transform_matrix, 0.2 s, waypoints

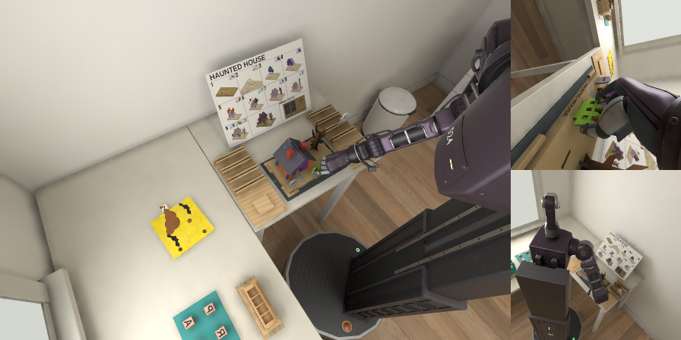R 267 -232 51, 49 -27 -83, 57 82 7, 34, tips 13 10 104, 14 76 105, 5 38 53, -9 36 47, -18 35 43. Base. Camera 362 359 921, 14 -49 -86, -95 -32 3
matrix: -0.658 0.568 0.495 0.267 0.503 0.820 -0.273 -0.232 -0.561 0.069 -0.825 0.051; gripper: 0.034; thumb: 0.013 0.010 0.104; index: 0.014 0.076 0.105; middle: 0.005 0.038 0.053; ring: -0.009 0.036 0.047; little: -0.018 0.035 0.043
base: 0.000 0.000 0.000

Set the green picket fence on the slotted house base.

matrix: -0.658 0.568 0.494 0.266 0.503 0.820 -0.273 -0.232 -0.561 0.069 -0.825 0.048; gripper: 0.019; thumb: 0.017 0.048 0.093; index: 0.018 0.028 0.091; little: -0.018 0.034 0.043
